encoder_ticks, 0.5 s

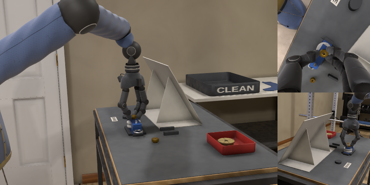R joints 121 9 -104 97 -78 29 137, 700 117 85, -1 0 -100, 76 64 -1, 17, tips 0 -23 176, 15 17 178, -15 16 178. Torso joints 461. Camera 721 -1333 464, 0 98 -20, 100 -1 -3
3425,2154,866,3155,1163,2383,3609,17,0,-23,176,15,17,178,-15,16,178,461

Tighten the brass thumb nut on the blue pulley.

3424,2153,868,3156,1162,2380,3650,2,0,-20,175,15,13,177,-15,13,176,461
